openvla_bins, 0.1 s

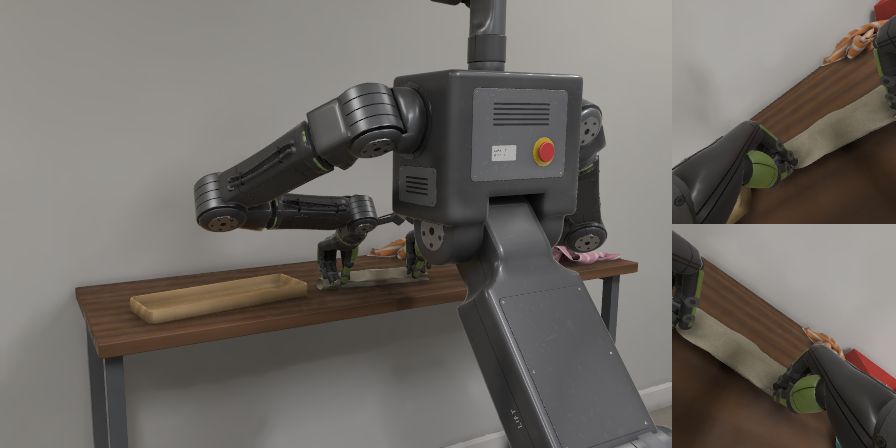R 186 113 1507, -13 94 31, -39 -33 86, 0, tips 15 39 125, 22 50 125, 5 48 125, -12 47 121, -27 49 110. L 16 123 1440, -2 93 37, 40 35 -84, 0, tips 15 -43 124, 27 -48 125, 3 -51 125, -13 -47 122, -28 -49 109. Base. Camera 376, 0 -99 -16

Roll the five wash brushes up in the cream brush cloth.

129 128 127 126 128 128 0 127 120 132 129 135 130 127 133 129 127 132 129 127 131 128 129 128 126 128 128 128 0 126 136 132 129 122 131 127 124 129 128 125 128 127 125 128 128 128 128
